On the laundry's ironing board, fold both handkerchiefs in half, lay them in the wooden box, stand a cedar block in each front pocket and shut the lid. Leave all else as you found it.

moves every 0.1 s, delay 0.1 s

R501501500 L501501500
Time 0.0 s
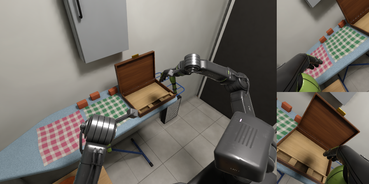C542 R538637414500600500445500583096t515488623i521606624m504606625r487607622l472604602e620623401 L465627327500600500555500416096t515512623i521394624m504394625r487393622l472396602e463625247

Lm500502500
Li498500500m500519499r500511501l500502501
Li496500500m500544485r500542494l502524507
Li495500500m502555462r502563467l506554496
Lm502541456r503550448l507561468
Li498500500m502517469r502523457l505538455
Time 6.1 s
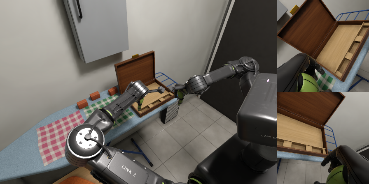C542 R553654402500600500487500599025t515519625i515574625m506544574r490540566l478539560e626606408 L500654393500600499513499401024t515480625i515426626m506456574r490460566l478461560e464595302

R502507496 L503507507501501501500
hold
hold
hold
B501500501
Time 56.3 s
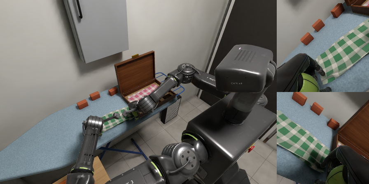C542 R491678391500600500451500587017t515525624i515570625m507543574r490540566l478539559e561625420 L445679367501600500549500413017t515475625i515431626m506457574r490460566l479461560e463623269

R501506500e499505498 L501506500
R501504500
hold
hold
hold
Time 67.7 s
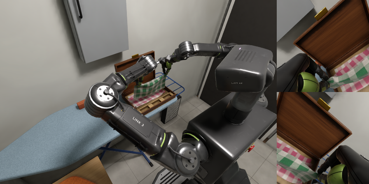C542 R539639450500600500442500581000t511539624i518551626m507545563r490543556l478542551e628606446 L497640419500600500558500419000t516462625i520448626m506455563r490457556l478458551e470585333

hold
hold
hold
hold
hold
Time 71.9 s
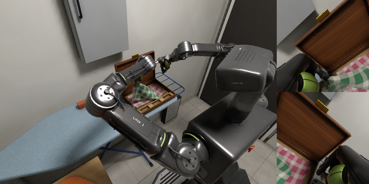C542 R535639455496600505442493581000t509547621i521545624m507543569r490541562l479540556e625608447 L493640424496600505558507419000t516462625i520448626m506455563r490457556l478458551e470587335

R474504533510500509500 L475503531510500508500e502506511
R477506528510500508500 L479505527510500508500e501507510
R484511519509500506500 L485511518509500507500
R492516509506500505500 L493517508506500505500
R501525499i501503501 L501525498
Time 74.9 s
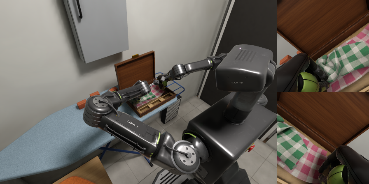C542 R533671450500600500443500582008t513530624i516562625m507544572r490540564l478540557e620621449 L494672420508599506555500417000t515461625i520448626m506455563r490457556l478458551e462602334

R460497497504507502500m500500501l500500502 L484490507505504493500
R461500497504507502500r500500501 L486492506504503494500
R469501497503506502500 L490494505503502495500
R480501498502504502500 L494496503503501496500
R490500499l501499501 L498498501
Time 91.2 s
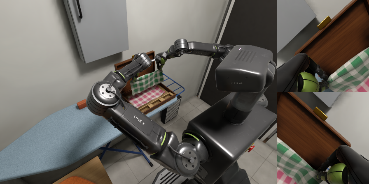C542 R529638463492599510437487576000t515541626i517554627m507545563r490543556l478542551e624610447 L488639432493599511552513416000t515461625i520448626m506455563r490457556l478458551e471587336

R482511524510500509500 L482510521512499508500e500507508
R488516516508500508500 L488515514509500506500e498509506
R495520506505500505500 L495520505506500504500e496510505
R503525497 L502525496e495510503
R508529490500501500500 L507530490499500500500e495510502
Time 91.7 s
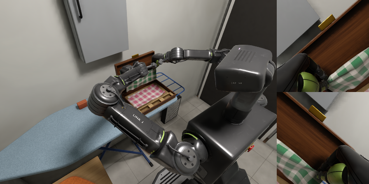C542 R524647470482596522439472574000t515541626i517554627m507545563r490543556l478542551e624617449 L483648439484596524551529419000t515461625i520448626m506455563r490457556l478458551e469592339

R512532483497500497500 L511533484496500497500e496509501
R515532480494500495500 L514532480494500495500
R517532478493500494500 L516532478492500495500
R517531477492500493500 L517532477491500495500
R518531477492500493500 L518531477491500494500
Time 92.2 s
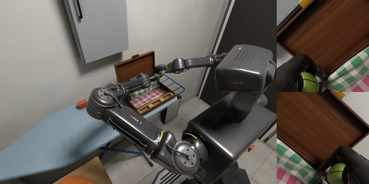C542 R531664460490599512437485576000t515541626i517554627m507545563r490543556l478542551e628623449 L491665428491599512553515416000t515461625i520448626m506455563r490457556l478458551e467597340

R517530478492500493500 L517530478492500494500e499506502
R515527480493500494500 L514527481493500495500e500504502
R512522484495500495500 L512522484494500496500
R508515489497500497500 L508515489496500497500
R505509494498500498500 L505510493
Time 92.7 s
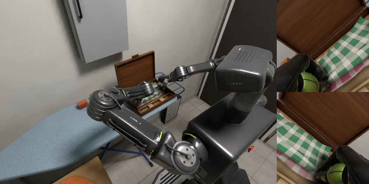C542 R538677450499600501437499577000t515540626i517554626m507545563r490543556l478542551e629627449 L498677419499600501553501415000t515460625i520448626m506455563r490457556l478458551e466601341

hold
R501502499
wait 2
Rt501521493i502480492m500500501r500500501l500500501
Rt501510496i500490496m500499505r500499502l501499503
R501502499t500496498i498503498m500499509r500498505l501498507
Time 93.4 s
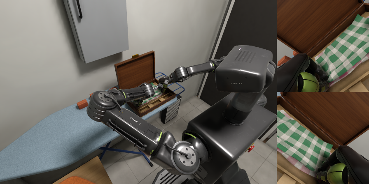C542 R539677449500600500437500577000t515541626i518555627m507544564r490543557l478541552e630627449 L498678418500600500553500415000t515460625i520448626m506455563r490457556l478458551e466601341

Rt500491499i498506499m499501508r500497508l500498504
Rt501490499i499507499m499500506
R500501499t500491499r500499505l500500502
Rt500496500i499502500
Rt500500501m500499501
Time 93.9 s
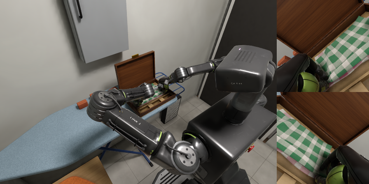C542 R539678449500600500437500577008t515531624i516561625m506544574r490540566l478539558e630627449 L498678418500600500553500415000t515460625i520448626m506455563r490457556l478458551e466601341

R500498499t500495500i499507500l500500502
R500495500t500495500
R499491500t500490500i500512500
R499488501t500492500l501500500e499490500
R499489501e499490500
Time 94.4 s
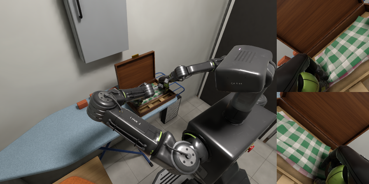C542 R539674450500600500437500577021t515522624i515572625m506543574r490540566l478539559e629625449 L498678418500600500553500415000t515460625i520448626m506455563r490457556l478458551e466601341

R499491502
R499495501
R498496501
R498497501
R499498500
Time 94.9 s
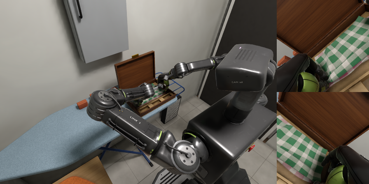C542 R538671451500600500437500577025t515520624i515574625m506543574r490540566l479539559e629623449 L498678418500600500553500415000t515460625i520448626m506455563r490457556l478458551e466601342

hold
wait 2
R500501499t500505500i500496500
R500502500
R500504500t500505500i500496500
R499505500t500500501i500498500
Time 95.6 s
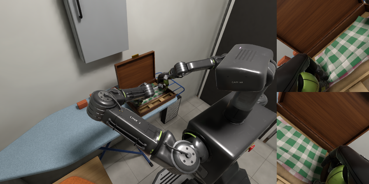C542 R538671451500600500437500577019t515524624i516571625m506543574r490540566l479539559e629623449 L498678418500600500553500415000t515460625i520448626m506455563r490457556l478458551e466601342

R499506501t500504499i500496499m500500499r500500499
R499506501t500501500i499497500m500501500r500501500
R500508500t500506498i500495499m500501499r500500499
R500509499t500499500i500499500m500500501r500500501
R500510499t500505499i500496499m501500500r500500499
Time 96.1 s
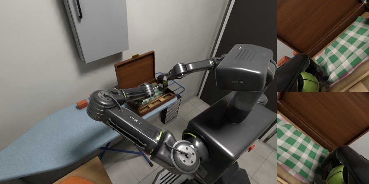C542 R537674452500600500437500577013t515528624i515567625m506544573r490540566l479539559e628625449 L498678418500600500553500415000t515460625i520448626m506455563r490457556l478458551e466601342

R500510499t500497501i500503501m500500501r500500501
R500509499t500504499i500496499m500500499r500500499
R500506499t500497501i500502501m500500501r500500501
hold
Rm500500501
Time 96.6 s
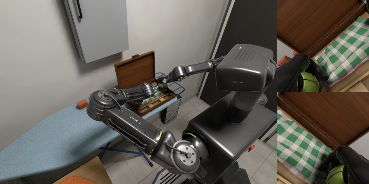C542 R537678452500600500437500577012t515528624i516566625m506543574r490540566l479539559e628627449 L498678418500600500553500415000t515460625i520448626m506455563r490457556l478458551e466601342

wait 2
R501501498t500506500i500495500
R502501498
R503501497i500494500
R503500497t500505500i500494500
R502500497i500494500
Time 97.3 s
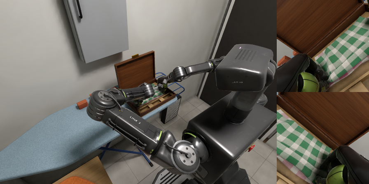C542 R538678451500600500437500577006t515532624i516562626m506543574r490540567l479539559e629627449 L498678418500600500553500415000t515460625i520448626m506455563r490457556l478458551e466601342

R502500497t500504500i501494500
R503500496t500505500i501494500
R503500496i501494500
R503500496t500505500i501493499
R502500497t500505500i501493498
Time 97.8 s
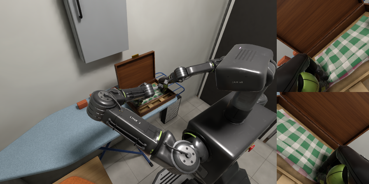C542 R539678450500600500437500577000t516538625i516554626m506543574r490540567l479539559e630627449 L498678418500600500553500415000t515460625i520448626m506455563r490457556l478458551e466601342

R502501498t500507500i501493498
R501501498t499508499i500497499
Rt500509497i501492498m500500499r500500499
Rt501516494i502484494m500500497r500500497l500500498
Rt502521491i504479491
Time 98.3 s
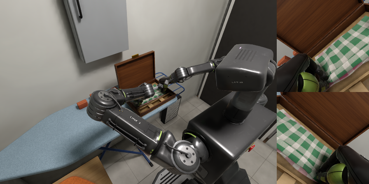C542 R539678449500600500437500577000t515540626i516553626m506543574r490540566l479539559e630627449 L498678418500600500553500415000t515460625i520448626m506455563r490457556l478458551e466601342

Rm500500497r500500497l501500497
Rm500500497r500500497
Rm500500497l501500498
Rm500500497r500500497l500500498
R500498499501500499500m500500497l500500498 L500499499
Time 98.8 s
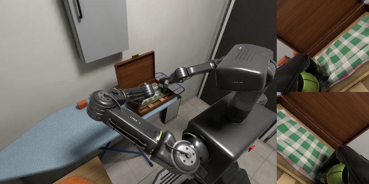C542 R539678449500600500437500577000t515539625i516552626m506543568r491540561l479539555e630627449 L498678418500600500553500415000t515460625i520448626m506455563r490457556l478458551e466601342

R499495500m500500497r499500497l500500498 L500496499
R498490501m500500497r499500497l500501498 L499490501
R497485502m500500497r500501498l500501498 L498486502499500500500
R496483503m500501498 L497483503
R495483504m500501498r500501499l500501499 L496483504
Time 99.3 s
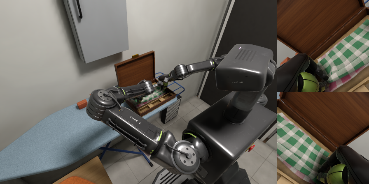C542 R538672451501600501437500577000t515539625i516552626m506544564r490540558l479541552e629624449 L497672419500600499553500415000t515460625i520448626m506455563r490457556l478458551e467598340

R496486504m500501499r499501499 L497487504
R498491503l500501499 L498491502
R499496501r500501499 L499496501
Rr500502499
hold
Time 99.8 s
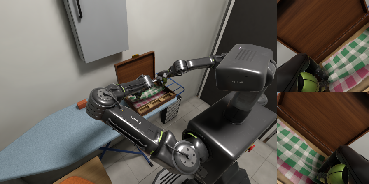C542 R537667452501600500437500577000t515539625i516552626m506545563r490543556l478542551e628622449 L496668421500600499553500415000t515460625i520448626m506455563r490457556l478458551e467596340

R501500499
R501499499 L500500499
R499495502 L499496501501500500500
R496490505501500501500 L496490504502499501500
R492481508503500503500 L493481508503499502500
R490474512504500504500 L490474512504500502500e505489496
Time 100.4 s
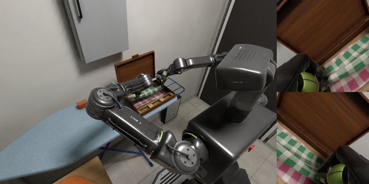C542 R535663455499600502437497577000t515539625i516552626m506545563r490543556l478542551e627620449 L494663423498600502554502416000t515460625i520448626m506455563r490457556l478458551e467595339

R489470514504500504500e495485498 L488470514505500503500e506487496
R488469515504500504500 L488469515506500504500e505489497
R487468516506500505500 L488468516507500504500e504491498
R487472516507500506500 L488471515508500505500e504492499
R488475515507500507500 L488475515508500505500
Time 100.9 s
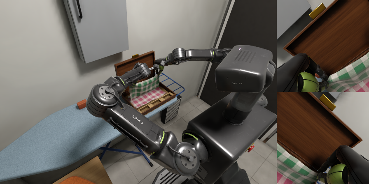C542 R528646464490599512437485576000t515539625i516552626m506545563r490543556l478542551e624613448 L488647433492599513553516417000t515460625i520448626m506455563r490457556l478458551e470590338

R489480514507500507500 L489480514508500505500
R490490512506500505500 L490490512507500505500
R492500510505501504500 L492500510505500504500
R495511506504500503500 L494511506504500502500
R499519501502500502500 L498519501
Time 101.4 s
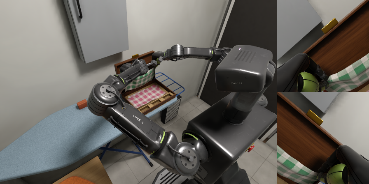C542 R523642471482596522439472574000t515539625i516552626m506545563r490543556l478542551e623614448 L483643440485596524552528419000t514460625i520448626m506455563r490457556l478458551e470591339

R505525494 L504526494
R509529489499500499500 L508529489499500500500e497506501
R513531483496500497500 L512531483496500498500
R515532480494500495500 L515531480494500496500
R516532479493500493500 L517532478492500494500
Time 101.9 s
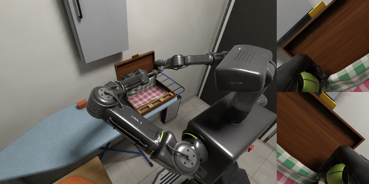C542 R528657465485597517439477576000t515539625i516552626m506545563r490543556l478542551e626620449 L487658433488597520552523418000t514460624i520448626m506455563r490457556l478458551e467596339

R516531478492500493500 L517532478491500494500
R517530478492500493500 L517531478491500494500e500505503
R517530478492500493500 L516530479491500494500e500504503
R514526481494500494500 L514526482493500495500e499505503
R511522484495500495500 L512522485495500496500
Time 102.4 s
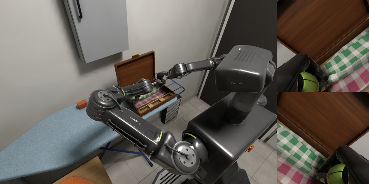C542 R536673453497600504437495578000t515539625i516552626m506545563r490543556l478542551e629625449 L496674422498600504554504416000t514460624i520448626m506455563r490457556l478458551e466600341

R508515489496500497500 L508516489496500498500
R505509493 L505509493
R502504497 L503505497499500499500
R501502499
hold
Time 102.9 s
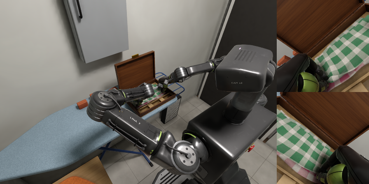C542 R539678450499600500437500578000t515539625i516552626m506545563r490543556l478542551e629626449 L498679418501600500554500416000t514460624i520448626m506455563r490457556l478458551e466601342

L500500499
Rt502521492 Li500518492
Rt501514494i502487495m500500502r500499502l500499501 Lt502488495i499513494m500500502r500501502l500501501
Rt500502498i500500499m500499507r500499504l500499503 Lt502500498i498500498m500501506r500501504l501502505
Rt500493499i499510500m500499507r500498508l501497506 Lt502508500i498491499m500503509r500503507
Rt500492499i499511499m500500506l501498507 Lt503509501i499490500m500501506r500502507l500501506
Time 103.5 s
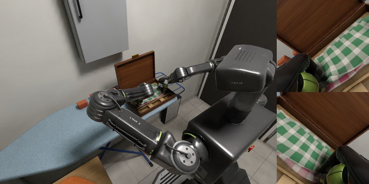C542 R539678450500600500437500578000t515538624i516554625m506544569r490541560l478540554e629626449 L498678418501600500554500416000t514462623i517446625m506457569r490459560l479460555e466601341

Rt500492500i499511500m500500502 Lt502509501i498490500r500501505l500501504
Rt500496500i499505500m500500502r500500502 Lt500504500i499496500m500500502r500500502
Rt500499500m500500502r500500502l500500501 Lt500501500m500500502r500500502
R500500499t500494500i499506500m500500502 L500500499t500505500i500495500m500500502l500500501
R500496499i500505500m500500502 L500497499m500499502
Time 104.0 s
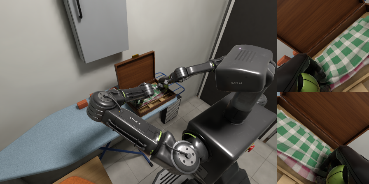C542 R539678450499600500437500578010t515530624i515564625m507544573r490540566l479539559e629626449 L498678418501600500554500416009t515470624i515436625m507457573r490460566l479461559e466601341

R500491499 L500491499
R501483499500501499500 L499483498500499500500
R504476501t500504500i500496500 L497476498t500506500i500494500
R509471505500503500500t500506499i500497499 L489472498501497500500t500509500i500490500
R517471510500504500500t500504500i500497500 L479474497501495499500e498487482
